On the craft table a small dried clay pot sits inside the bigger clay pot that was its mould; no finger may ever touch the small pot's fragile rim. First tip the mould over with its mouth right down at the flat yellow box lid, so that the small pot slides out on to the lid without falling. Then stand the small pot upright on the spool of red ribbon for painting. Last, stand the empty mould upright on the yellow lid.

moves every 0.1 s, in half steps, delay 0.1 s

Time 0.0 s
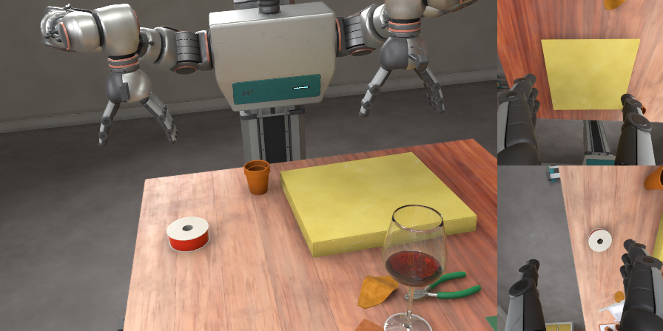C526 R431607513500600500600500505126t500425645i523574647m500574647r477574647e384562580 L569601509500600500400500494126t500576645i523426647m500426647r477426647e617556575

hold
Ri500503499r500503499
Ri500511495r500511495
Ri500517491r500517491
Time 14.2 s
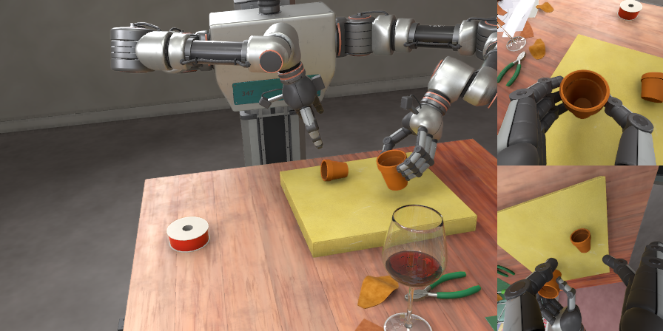C526 R529626542532595502505496600070t500455645i523599632m500543646r477599632e428571553 L570638514440569459451509587052t500540645i523468647m500471647r477477646e657597602

R528548506496474494500 L503516480486494531500
R514534503497480497500 L502518488489494524500m500513497
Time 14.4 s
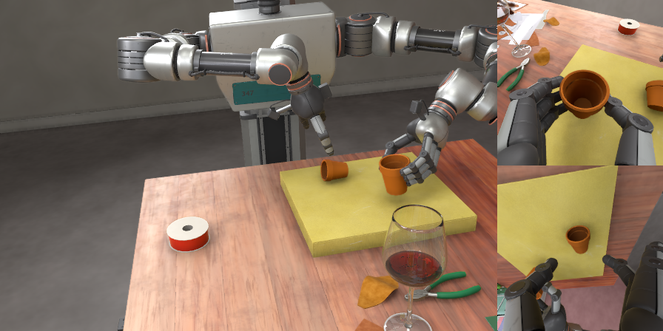C526 R535634543534594505489499599070t500455645i523599632m500543646r477599632e432576551 L571639510432556453447506585052t500540645i523468647m500471647r477477646e658603604

R506516502497490497500 L500512496
R500504500499498497500 L498504499499500504500
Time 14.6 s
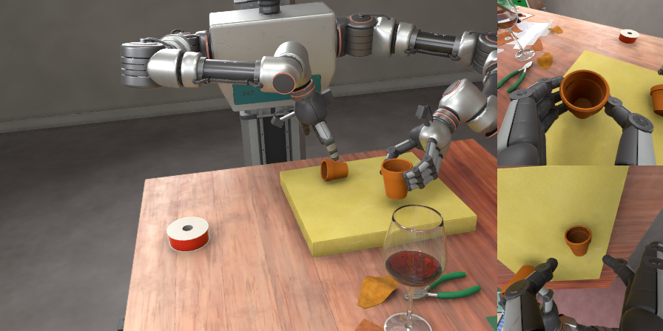C526 R536637544535594506482500598070t500455645i523599632m500543646r477599632e433579550 L571641509429550450445505584052t500540645i523468647m500471647r477477646e659608606

R498500499 L498498499499500502500
hold
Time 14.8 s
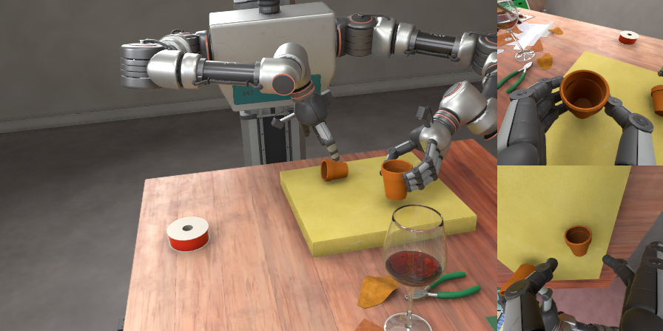C526 R536637544536593506482500598070t500455645i523599632m500543646r477599632e433580550 L571641508428549450446505584051t500540645i523468647m500471647r477477646e659609606

R502504501t500503500i500504497m500497500r500504497
R506518502t500505500m500495500
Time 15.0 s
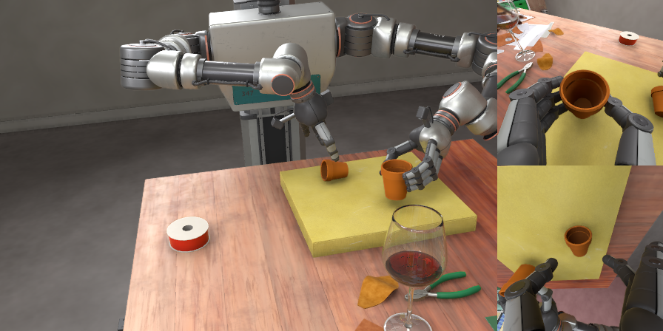C526 R536637544536593506482500598070t500455645i523599632m500543646r477599632e433580550 L571641508428548450445505584051t500540645i523468647m500471647r477477646e659609607

R512536502m500495500
R515542501t500505500m500495500
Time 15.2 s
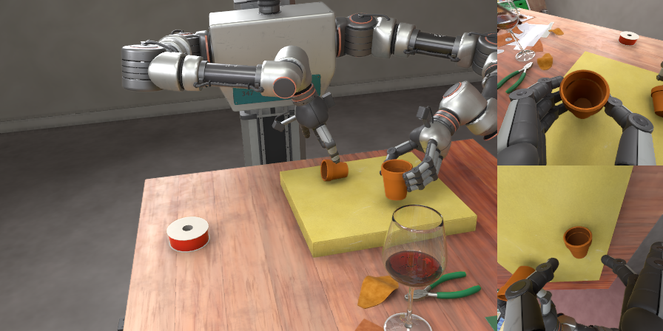C526 R537640544536593506482500598065t500457645i523602630m500540646r477602630e433581549 L571641508428548450445505584051t500540645i523468647m500471647r477477646e659609607

R515542501t500505500m500495500
R514538503t500505500m500495500
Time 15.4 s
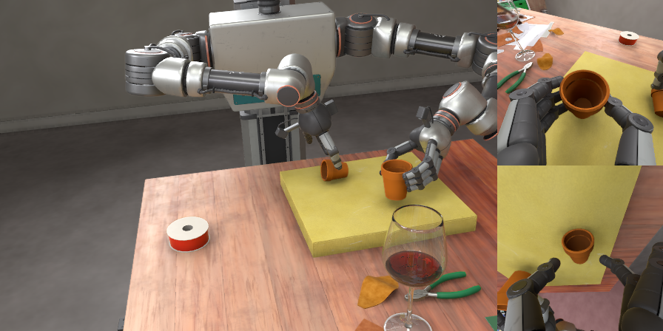C526 R538643544535593506482500598061t500459645i523602629m500538646r477602629e435583549 L571641508428549450445505584051t500540645i523468647m500471647r477477646e659609607

R511534504t500505500m500495500
R509528504t500505500m500495500
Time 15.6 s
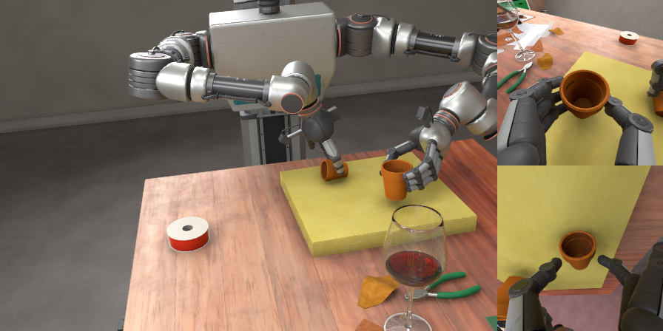C526 R540649544535593506482500598055t500462645i523603629m500535646r477603629e437585548 L571641508428549450445505584051t500540645i523468647m500471647r477477646e659609607

R510522502501500498500t500505500m500495500
Rt500505500m500495500
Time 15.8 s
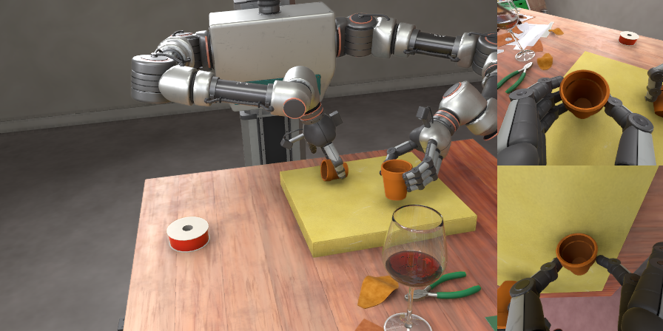C526 R541652545536593506483500598049t500465645i523603629m500532647r477603629e438587548 L571641508428549450445505584051t500540645i523468647m500471647r477477646e659609607

R500504500t500505500m500495500
Rt500505500m500495500
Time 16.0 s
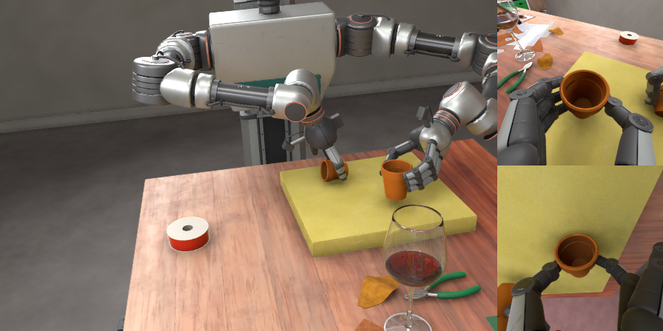C526 R542653544536593507482500598044t500467645i523603629m500529647r477603629e438588548 L571641508428549450445505584051t500540645i523468647m500471647r477477646e659609607

Rt500505500m500495500
Rt500501500m500499500
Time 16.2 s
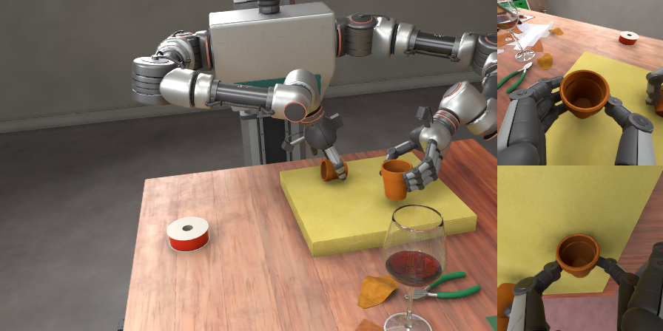C526 R541653545536593507483500598040t500470645i523603629m500527647r477603629e438588548 L571641508428549450445505584051t500540645i523468647m500471647r477477646e659609607

Rt500506498i500498502m500491497r500498502
R500496500499500502500t500511497i500495505m500482494r500495505
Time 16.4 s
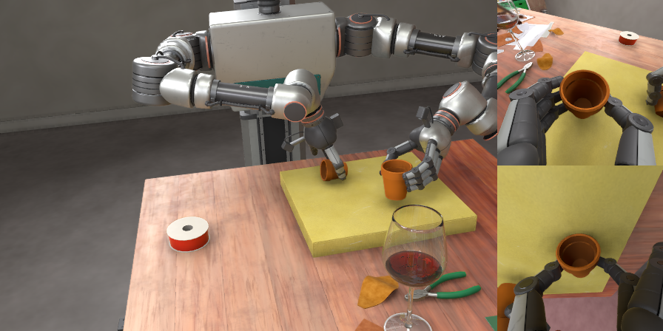C526 R541653545536593507483500598040t500470645i523603629m500527647r477603629e438588548 L571641508428549450445505584051t500540645i523468647m500471647r477477646e659609607

R493484497498498506500t500515496i500494505m500476492r500494505
R484470492496496509500i500493505m500478493r500493505
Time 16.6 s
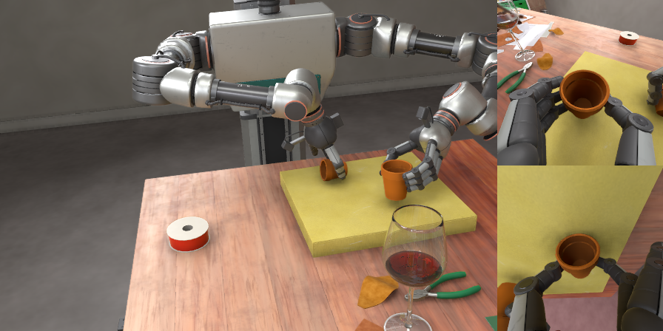C526 R541652544535593506482500598037t500471645i523600632m500525646r477600632e439588548 L571641508428549450445505584051t500540645i523468647m500471647r477477646e659609607

R462462481493496519500t500516496i500494505m500478493r500494505
R442460472489494528500i500493505r500493505
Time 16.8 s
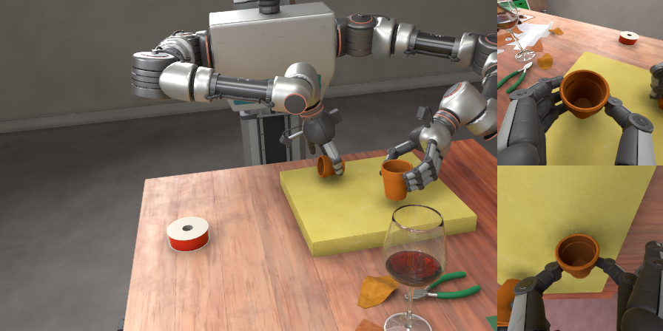C526 R539648543531595505481501598036t500471645i523595635m500525646r477595635e439585548 L571641508428548450445505584051t500540645i523468647m500471647r477477646e659609607

R431468468485492533500i500493504r500493504
R427476466485492533500i500494504r500494504
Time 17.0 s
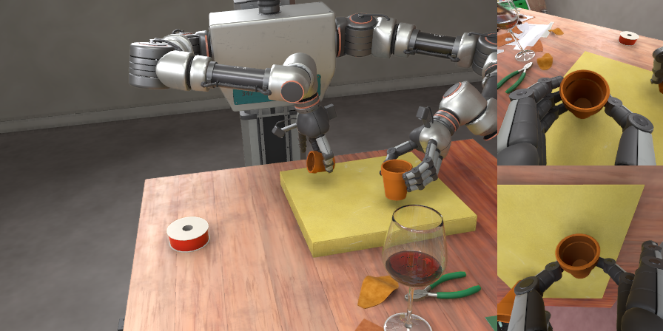C526 R531644540520598501478503598036t500472645i523592638m500525646r477592638e438580549 L571641508428548450445505584051t500540645i523468647m500471647r477477646e659609607

R425482467487492534500i500493504m500477492r500493504
R423488465487492534500i500493504r500493504
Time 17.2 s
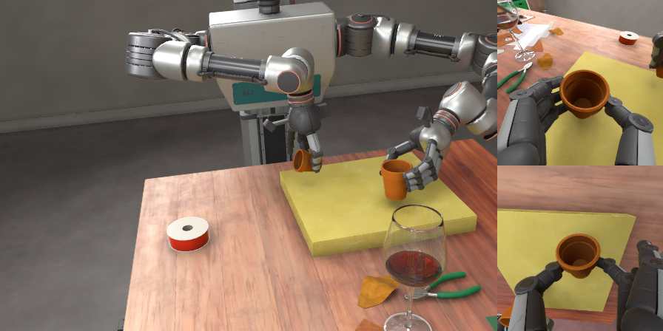C526 R523642536508600496474506597036t500472645i523588640m500525646r477588640e437574550 L571641508428548450445505584051t500540645i523468647m500471647r477477646e659609607

R422490464487492536500e500460513
R422494464487492536500i500495502r500495502e500462513
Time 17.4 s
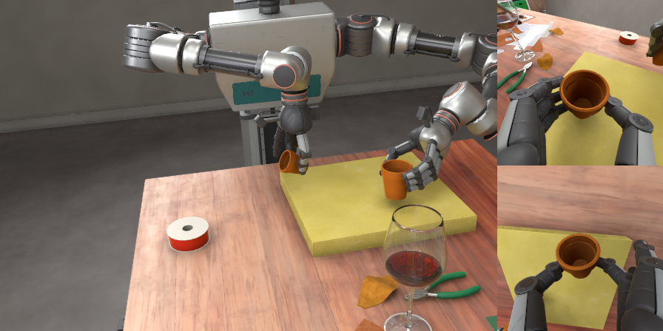C526 R517641533499600493472507596036t500472645i523585642m500525646r477585642e436571552 L571641508428548450445505584051t500540645i523468647m500471647r477477646e659609607

R423496465487492534500e500468511
R423498465487492534500i500496502r500496502
